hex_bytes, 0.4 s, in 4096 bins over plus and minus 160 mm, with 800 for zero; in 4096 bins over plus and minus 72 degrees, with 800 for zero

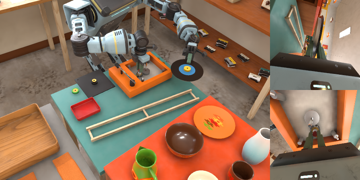R 52 962 1095, 1 100 1, 57 0 -82, 15. L 320 898 1079, -27 1 -96, 1 -100 -1, 13. Camera 1030, 2 72 69, 100 -3 0

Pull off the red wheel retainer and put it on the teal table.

8D277F589800800800FF9800800801800800800FFF
